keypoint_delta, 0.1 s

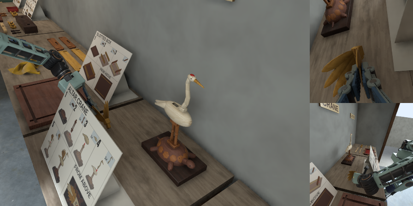R -232 601 838, 66 66 -35, -63 25 -73, 6. Base. Camera 691, 3 55 84, 100 -6 0

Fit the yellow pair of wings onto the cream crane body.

R533450504492509501498507509 B500500500
